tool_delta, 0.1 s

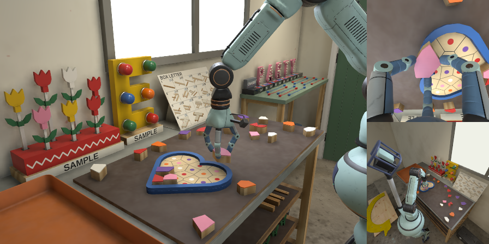R 115 387 880, 1 100 1, -96 1 -28, 51, tips 0 -34 146, 29 17 146, -28 16 146. Base. Camera 481, 0 31 95, 100 2 0

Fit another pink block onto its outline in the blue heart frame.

R507519518499500493485t500505499i494496498m507497498 B500500500
